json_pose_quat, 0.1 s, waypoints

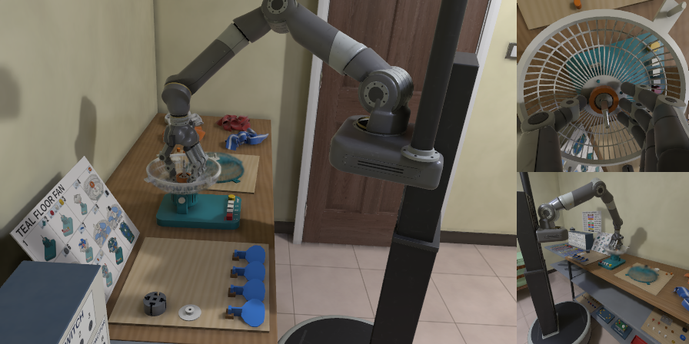R 660 61 158, -5 -2 -100, -100 -6 5, 56, tips 0 -41 175, 30 38 178, 0 38 178, -30 39 178. Base. Camera -50 1240 805, 32 -85 -42, -93 -37 6
{"arm": {"position": [0.660, 0.061, 0.158], "rotation": [0.023, 0.727, -0.686, -0.010], "gripper": 0.056, "thumb": [0.000, -0.041, 0.175], "index": [0.030, 0.038, 0.178], "middle": [0.000, 0.038, 0.178], "ring": [-0.030, 0.039, 0.178]}, "base": [0.000, 0.000, 0.000]}

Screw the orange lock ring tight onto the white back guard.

{"arm": {"position": [0.660, 0.062, 0.158], "rotation": [0.022, 0.740, -0.672, -0.009], "thumb": [0.000, -0.040, 0.175], "middle": [0.000, 0.039, 0.178]}}
